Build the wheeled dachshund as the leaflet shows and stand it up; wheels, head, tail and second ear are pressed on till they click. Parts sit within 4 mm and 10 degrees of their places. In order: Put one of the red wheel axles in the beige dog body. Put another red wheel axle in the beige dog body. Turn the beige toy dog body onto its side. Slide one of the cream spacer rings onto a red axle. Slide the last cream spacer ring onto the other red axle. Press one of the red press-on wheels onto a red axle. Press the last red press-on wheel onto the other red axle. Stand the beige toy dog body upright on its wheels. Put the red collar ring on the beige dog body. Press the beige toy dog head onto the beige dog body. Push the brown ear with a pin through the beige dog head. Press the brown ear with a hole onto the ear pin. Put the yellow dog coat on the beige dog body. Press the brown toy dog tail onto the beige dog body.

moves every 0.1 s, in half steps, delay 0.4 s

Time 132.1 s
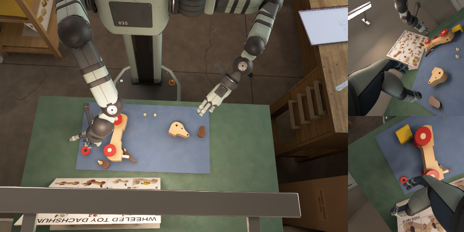C571 R427724298412543480542590510062t513502605i520577606m506576605r492534555e441640355 L544715331478594475560533573062t513498605i520423605m505424605r492466555e600675422

B489549499
B491542500
B493532500
B495521500
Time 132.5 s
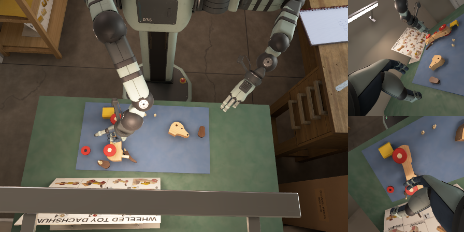C571 R451724303412542480541591510062t513502605i520577606m506576605r492534555e462640359 L567716336478594475560534573062t513498605i520423605m505424605r492466555e620675427

hold
hold
hold
hold
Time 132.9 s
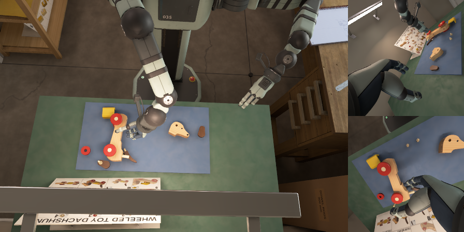C571 R467724307412542480541591510062t513502605i520577606m506576605r492534555e479641363 L584716340477594475560534573062t513498605i520424605m505424605r492466555e638675430

hold
hold
hold
hold
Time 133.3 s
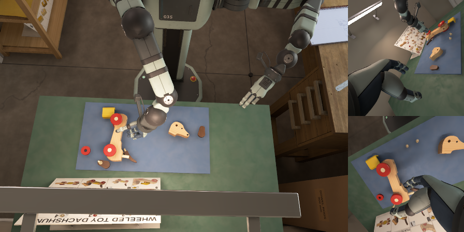C571 R466724307412543480542590510062t513502605i520577606m506576605r492534555e481640364 L583715340478594475560533573062t513498605i520423605m505424605r492466555e640675430

hold
hold
R498502502i500501500
R500516504t500504500i500498500m500496500
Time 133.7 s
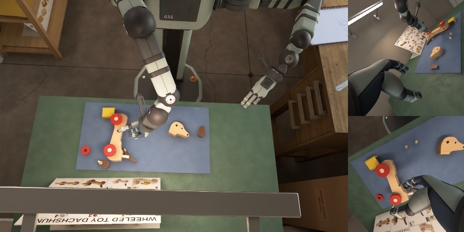C571 R468724307412543480541591510062t513502605i520577606m506576605r492534555e482640364 L584716340478594475560534573062t513498605i520423605m505424605r492466555e640675431

R498534504t500505500i500496500m500495500
R496554502m500495500
R496566502t500504500i500496500m500497500
R496570502i500496500
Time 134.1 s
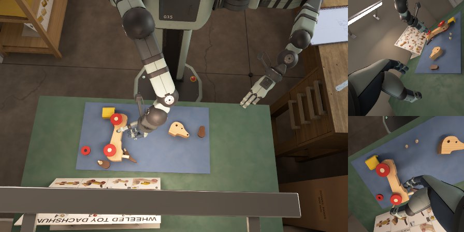C571 R467725307412543480542590510062t513502605i520577606m506576605r492534555e481641364 L584716340478594475560533573062t513498605i520423605m505424605r492466555e640675431

R496566502498500498500t500505500i500499500m500497500
R496554504t499500500m500499500
R496538504t500502500i500499500m500499500
R498520504t500499500m500501500
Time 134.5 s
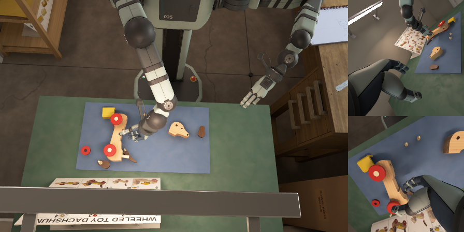C571 R467736307412543480542590510052t513507605i520572606m505571605r492534555e482647361 L584716340478594475560533573062t513498605i520423605m505424605r492466555e640675431

hold
R498500502t500499500
hold
hold
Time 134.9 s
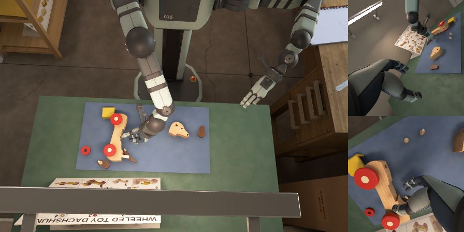C571 R466747307412543480542590509048t513509605i520571606m505569605r492534555e482655359 L584716340478594475560533573062t513498605i520423605m505424605r492466555e640675431

hold
R486508504500498500500
R474516508
R464518510502500500500
R458512508502500500500
R460506508
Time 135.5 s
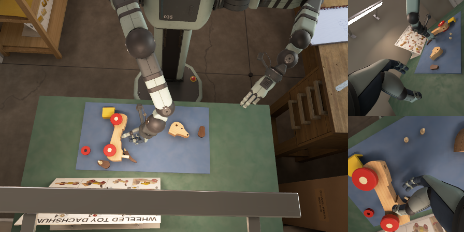C571 R466747307412543480542590509049t513509605i520570606m505570605r492534555e482656359 L584716340478594475560533573062t513498605i520423605m505424605r492466555e640675431

R466502508
R480500506
R490500504
Rm500503500
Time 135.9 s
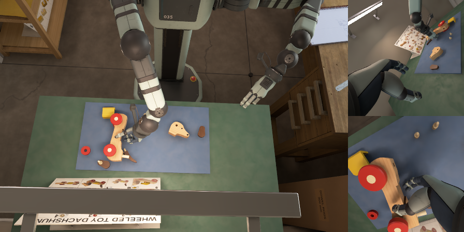C571 R459750308412543479542590510048t513509605i520570606m505569605r492534555e478656357 L584716340478594475560533573062t513498605i520423605m505424605r492466555e640675431

hold
Rt500501500i500499500m500499500
Rt500505500i500496500m500496500
hold
Rt500505500i500495500m500495500
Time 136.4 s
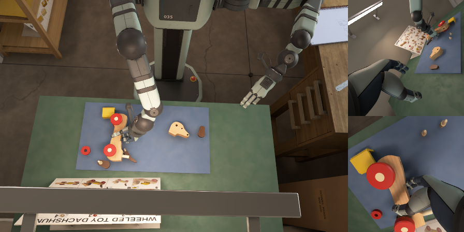C571 R456750309412544479542590510048t513509605i520570606m505569605r492534555e475655357 L584716340478594475560533573062t513498605i520423605m505424605r492466555e640675431

Rt500504500i500495500m500500501
R498498502t500504500i500495500m500501500
Rt500504500i500499500m500501500
Rt500504500
Rt500504500
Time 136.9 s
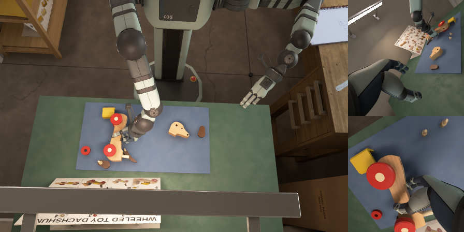C571 R456751309412543479542590511039t513513605i520566606m505565605r492534555e476655357 L584716340478594475560533573062t513498605i520423605m505424605r492466555e640675431

Rt500504500
Rt500503499i500496499m500498499
Rt500510498i499492499m500494499r500500499
Rt501517495i499488498m500491498r500500497
Rt501519495i499488498m500491498
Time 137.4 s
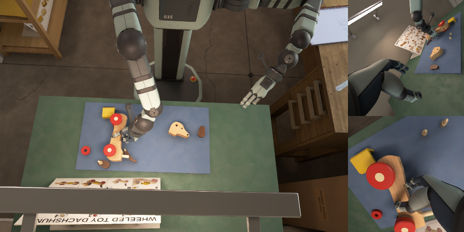C571 R456751309412543479542590510035t513518605i520565606m505566605r492534555e476655357 L584716340478594475560533573062t513498605i520423605m505424605r492466555e640675431

Rt501520495i499488498m500491498
Rr500500498
R498496502500500500500r500500498
R498482502t502519494r500500498
